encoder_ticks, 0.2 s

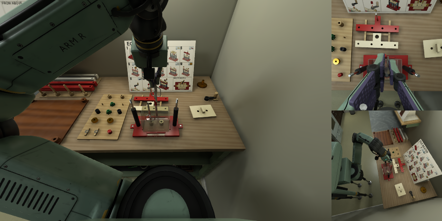R joints -79 113 44 122 -116 -100 -57, 579 39 253, 38 1 -92, 1 -100 -1, 7. Torso joints 596. Base. Head 0 48. Camera 235 0 474, 67 0 -74, 0 -100 0
1144,3328,2545,3439,723,911,1402,7,596,0,0,2048,2048,2595

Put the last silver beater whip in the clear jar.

1137,3310,2534,3510,708,930,1352,0,596,0,0,2048,2048,2595
